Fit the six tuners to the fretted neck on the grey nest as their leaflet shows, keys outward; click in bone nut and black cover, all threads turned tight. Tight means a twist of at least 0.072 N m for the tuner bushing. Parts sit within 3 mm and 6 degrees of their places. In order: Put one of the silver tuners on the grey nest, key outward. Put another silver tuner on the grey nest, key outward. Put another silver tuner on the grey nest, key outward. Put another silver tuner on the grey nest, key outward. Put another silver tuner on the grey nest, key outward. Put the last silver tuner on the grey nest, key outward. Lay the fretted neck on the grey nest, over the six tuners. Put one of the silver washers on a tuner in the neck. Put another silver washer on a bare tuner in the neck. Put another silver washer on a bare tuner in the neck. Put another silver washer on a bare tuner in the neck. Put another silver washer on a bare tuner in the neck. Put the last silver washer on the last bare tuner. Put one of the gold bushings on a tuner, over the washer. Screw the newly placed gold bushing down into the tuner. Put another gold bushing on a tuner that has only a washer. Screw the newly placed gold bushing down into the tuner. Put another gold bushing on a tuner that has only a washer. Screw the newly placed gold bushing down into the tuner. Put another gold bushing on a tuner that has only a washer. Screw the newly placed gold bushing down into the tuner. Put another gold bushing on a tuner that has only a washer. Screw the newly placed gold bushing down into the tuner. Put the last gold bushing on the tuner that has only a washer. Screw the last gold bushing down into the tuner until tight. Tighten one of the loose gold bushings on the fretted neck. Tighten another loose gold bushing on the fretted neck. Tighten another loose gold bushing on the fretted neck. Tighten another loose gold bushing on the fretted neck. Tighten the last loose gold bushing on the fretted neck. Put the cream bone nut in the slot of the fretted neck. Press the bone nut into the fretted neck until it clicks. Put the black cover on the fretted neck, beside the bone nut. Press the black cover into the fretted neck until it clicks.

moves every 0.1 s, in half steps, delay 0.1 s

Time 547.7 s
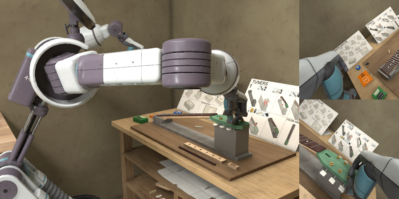C513 R585597556505600505578493562000t522544634i528571636m509554585e522520432 L478552721500600500407500464042t522484647i521399648m509445593e343529716

R498502500498540500500t504510495i501488494m500501498
R498502500498540500500
R498502500498542498500t505511494i503488493
R498502500498540498500e521494532
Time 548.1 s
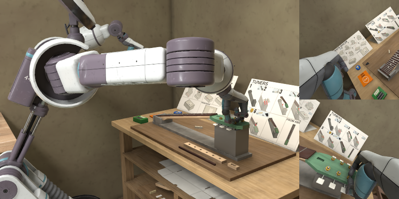C513 R585597556506600503593493537000t521543634i527571636m509555583e524520436 L478553721500600500407500464042t522484647i521399648m509445593e343529716

R498502502498526500500t505513494i502487493m500500499
Rt504509496i501491495
R498500502498504500500t502503499i500497499
R498500500500504500500t501500500i501500500m500500501
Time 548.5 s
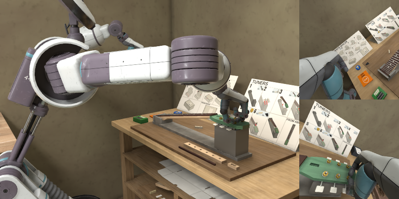C513 R585597556507600501598493519000t520543634i527571636m509555582e527519440 L478553721500600500407500464042t522484647i521399648m509445593e343529716

R498500502500504500500t500499500i500501500
R500502502500504500500t500498500i500502500
hold
R500500500500502500500t501496500i500504500
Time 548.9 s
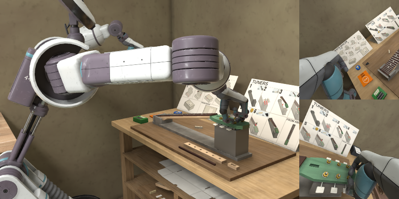C513 R585597556507600501598493516000t521543634i528572636m509555583e528519441 L478552721500600500407500464042t522484647i521399648m509445593e342529716

Ri499505500m500499503
Rt502498499i499504499m500499506
Rt502500500m500500507
Rm500500505
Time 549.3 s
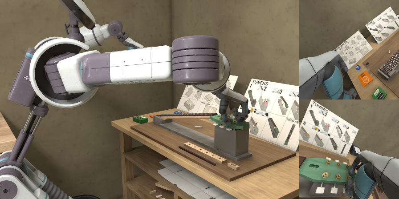C513 R585597556507600501599493515006t522539633i527577636m509554587e528519441 L478552721500600500407500464042t522484647i521399648m509445593e343529716

R500500500500492500500m500500503
R502500500500462500500
R502500500500432502500i500499500m500500501e468502455 Le500502500
R504500498500426500500
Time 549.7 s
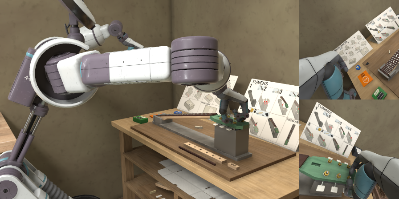C513 R585597556507600502596493527006t524539634i527577635m509554592e526520439 L478553721500600500407500464042t522484647i521399648m509445593e342529716

R502500498502434500500e474490472
R502500500502440502500
R504498502504456502500e491488491
Ri500499500
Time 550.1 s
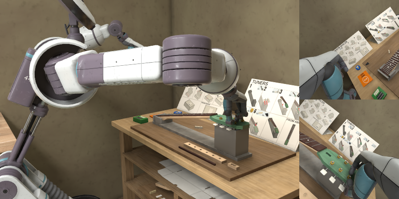C513 R585597556505600504572494569005t524540634i527576635m509554592e521518432 L478552721500600500407500464042t522484647i521399648m509445593e343529716

R502502500t500504500i500496500
R498504500500502500500t500505500i500495500
R498500500500504500500t500505500i500495500
R498500500500504500500t501504500i501495500
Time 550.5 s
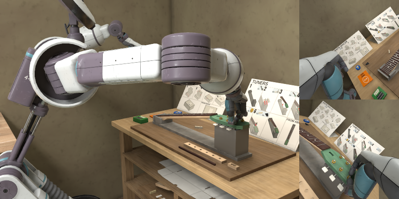C513 R586597556505600505566493575001t524543634i527573635m509554592e521517432 L478553721500600500407500464042t522484647i521399648m509445593e342529716

Rt500498499i500498500
R500502500500504500500t501503497i501496497m500500499
Rt502509494i502491494m500500496
R500502500500504500500t502515492i503486491
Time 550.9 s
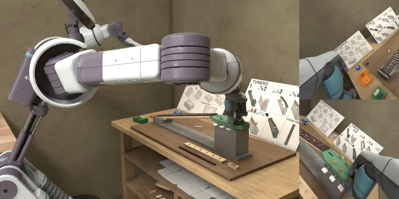C513 R585597556505600505568493573000t524543633i527571636m509554592e521517432 L478552721500600500407500464042t522484647i521399648m509445593e342529716

R498500500500512500500m500500496
R498500500500524500500t502516493i503485492m500500496
R498500500500532500500m500500496
R498500500500534500500m500500496e509496513
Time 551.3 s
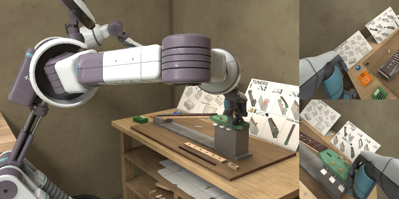C513 R585597556505600505575493566000t524544633i528571635m509554587e521518432 L478552721500600500407500464042t522484647i521399648m509445593e342529716

R496502502498536500500
R496502502498536498500i499485491m500500496
R498502502498538498500
R498502502500538500500
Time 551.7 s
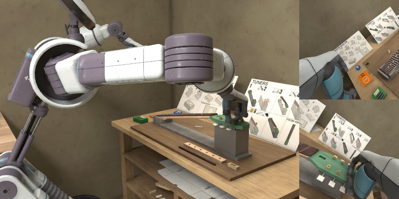C513 R585597556506600503589493545000t523544634i531571636m509554582e523518435 L478552721500600500407500464042t522484647i521399648m509445593e343529716

R498502502500540500500t505515491i499484490m500501498e521490532
R498502502498540500500
R498502500498542500500
R498502500498542500500
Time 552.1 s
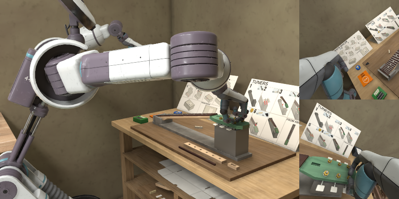C513 R585597556507600502598493518000t521544633i528571636m509555579e528517441 L478553721500600500407500464042t522484647i521399648m509445593e343530716

R498502500498532500500
R498502502498516500500t507515493i503486492
R500502502498506500500t503507497i501494497
R500500502498504500500t500499500i499500500
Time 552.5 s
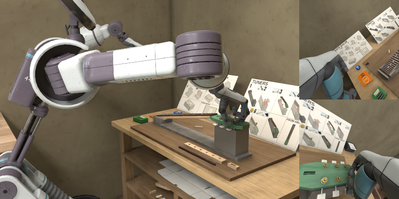C513 R585597556507600500600493496000t521544633i528571636m509555579e531517446 L478552721500600500407500464042t522484647i521399648m509445593e343530716

Ri499501500
R500502502500504500500t500498500i499501500
Rt500498500i500502500
R500498500500504500500t500497500i499503500
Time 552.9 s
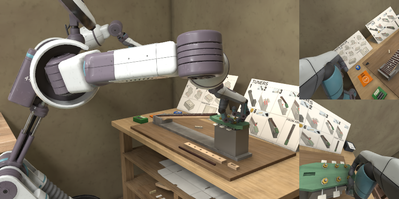C513 R585597556507600499600493494000t521543633i528572636m509555579e532516448 L478553721500600500407500464042t522484647i521399648m509445593e343530716

Rt500496500i499505500
R500500500t501498500m500499506
Rt503499500m500500507
Ri500500499m500500507
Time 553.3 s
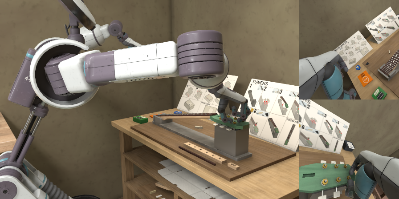C513 R584597556507600499599493492006t521539633i526577636m509555580e532516448 L478552721500600500407500464042t522484647i521399648m509445593e343530716

R500500500500498500500m500500507
R502500500500472500500m499499506e484496474
R502500500500436500500m499500505
R502498498502414500500e451508423
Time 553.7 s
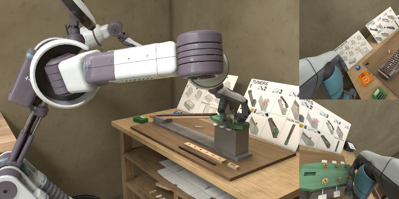C513 R585597556507600499600493500006t523539633i526577635m509554590e531516446 L478553721500600500407500464042t522484647i521399648m509445593e343530716

R502502496502408502500m500500501e454492436
R504498496504430500500e467484461
R504498500504468500500t501500500
R502498502t500504500i500497500
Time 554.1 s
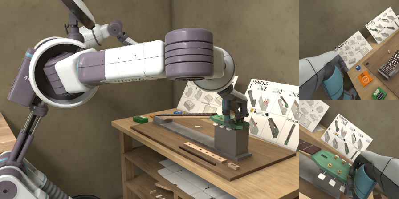C513 R585597556506600503583493555006t523539633i526577635m508554593e523515435 L478552720500600500407500464042t522484647i521399648m509445593e342529716

Rt500505500i500496500
R498500498502502500500i500496500
R498500498502504500500t500503500i500495500
R500500500500504500500t500498500i500495500
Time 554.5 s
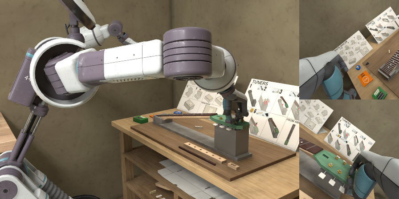C513 R585597556506600504582493557000t524543633i527573635m508554592e522515434 L478553721500600500407500464042t522484647i521399648m509445593e343529716

R500502500500504500500t500499500i500500501
R500502500500504500500t501504498i501496498m500500499
Rt502511495i502491494m500500496
R498500500500510500500t502515492i503486491
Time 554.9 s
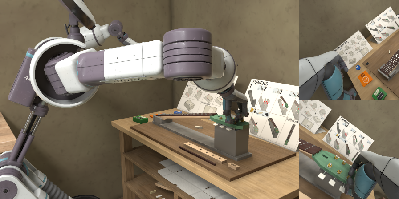C513 R585597556506600504583493555000t524544633i527571636m508554592e522515434 L478553721500600500407500464042t522484647i521399648m509445593e343529716

R498500500500524500500m500500496
R498498500500532500500t503516492i503484491m500500496
R498498502500534500500m500500496
R498500502498536498500t503516492m500500496
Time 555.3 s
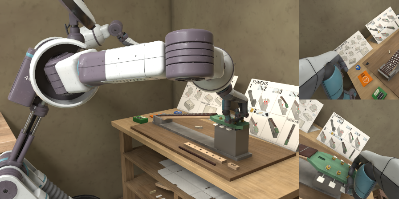C513 R585597556506600504590493542000t524544633i529571636m508554587e524515436 L478552721500600500407500464042t522484647i521399648m509445593e343529716

R498500502498538498500m501500496
R498500502498538500500
R498500502498538500500m500500497e523490536
R498500502498540500500
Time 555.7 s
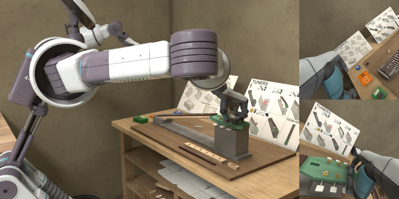C513 R585597556507600502598493517000t522544633i531571636m509554582e528516441 L478552721500600500407500464042t522484647i521399648m509445593e343529716

R498500502500540500500m500501498
R498502502500542500500e526492549
R498502500498542500500t509516492m500501499
R498500500498532500500
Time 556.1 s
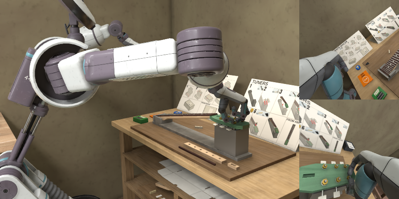C513 R584597556507600500599493488000t519545633i531571637m509555579e532514450 L478552721500600500407500464042t522484647i521399648m509445593e343529716

R500500502498518500500
Rt504507496i499492495
R500500502498504500500t499500500i500501500
R500500502498504500500t500499500
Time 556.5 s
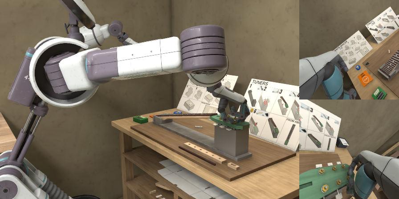C513 R584597556507600498596493473000t520545633i530571636m509556579e535514454 L478553721500600500407500464042t522484647i521399648m509445593e343529716

R500500502500504500500i501501500
R500500500500504500500t500498500i500502500m500500501
Rt502495500i498505499m500499506
R500500500500502500500t503496500i497505499m500498509
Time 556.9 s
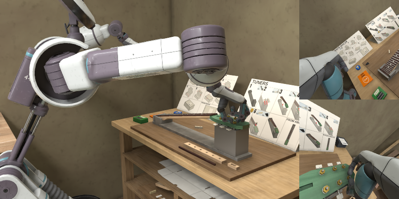C513 R584597556507600498595493470000t519544633i531572636m509556579e536514456 L478553721500600500407500464042t522484647i521399648m509445593e342529716

Rt503497500m500499509
Rt503499500i498501500m500500507
Rm500501505
hold
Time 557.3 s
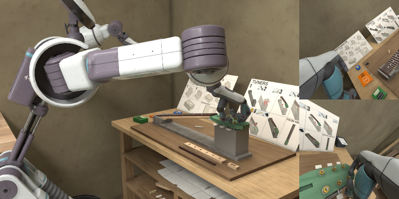C513 R584597556507600498595493469006t523540633i528577635m509554590e536514456 L478552721500600500407500464042t522484647i521399648m509445593e342529716

R502500498500478500500e488496479
R504502498500446502500
R502500496500424502500e455506416
R502496496502416500500
